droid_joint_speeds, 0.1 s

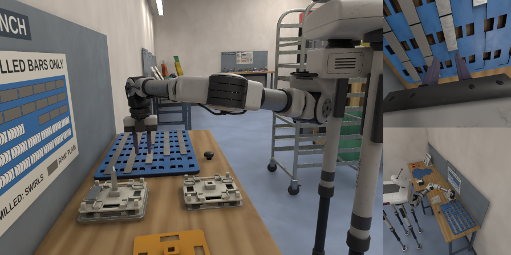R joints -49 102 92 89 77 89 36, 796 44 68, -1 0 -100, -97 -26 1, 32. Torso joints 578. Base. Camera 462 926 377, 17 -95 -24, -99 -17 -3

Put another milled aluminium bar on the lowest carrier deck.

[0.14, -0.07, 0.08, 0.09, 0.07, -0.09, -0.21, 0.71, 0.000, 0.000, 0.000, 0.00]
